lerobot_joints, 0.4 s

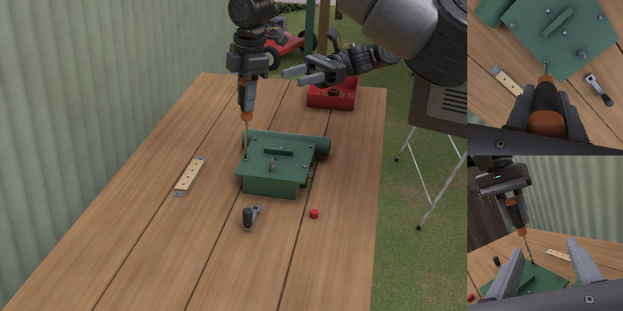R joints 62 53 -112 110 30 14 -120, 500 -123 192, 40 91 0, 91 -40 0, 54. L joints 115 2 -128 100 -53 17 -120, 513 77 199, 4 4 -100, -81 58 -1, 29. Torso joints 802. Base. Camera -109 1059 721, 48 -72 -49, -83 -55 -1
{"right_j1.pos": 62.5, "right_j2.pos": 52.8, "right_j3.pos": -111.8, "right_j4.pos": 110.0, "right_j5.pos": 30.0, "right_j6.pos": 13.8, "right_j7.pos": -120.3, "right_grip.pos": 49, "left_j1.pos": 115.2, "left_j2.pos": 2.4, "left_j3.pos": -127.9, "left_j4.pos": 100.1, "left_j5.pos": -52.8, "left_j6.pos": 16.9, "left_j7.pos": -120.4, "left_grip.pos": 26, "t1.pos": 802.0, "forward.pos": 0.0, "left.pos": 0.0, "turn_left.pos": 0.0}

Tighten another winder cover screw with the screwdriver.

{"right_j1.pos": 62.5, "right_j2.pos": 52.8, "right_j3.pos": -111.8, "right_j4.pos": 110.1, "right_j5.pos": 30.0, "right_j6.pos": 13.7, "right_j7.pos": -120.4, "right_grip.pos": 49, "left_j1.pos": 115.5, "left_j2.pos": 2.7, "left_j3.pos": -127.2, "left_j4.pos": 99.9, "left_j5.pos": -53.6, "left_j6.pos": 18.0, "left_j7.pos": -120.9, "left_grip.pos": 0, "t1.pos": 801.8, "forward.pos": 0.1, "left.pos": 0.0, "turn_left.pos": 0.0}
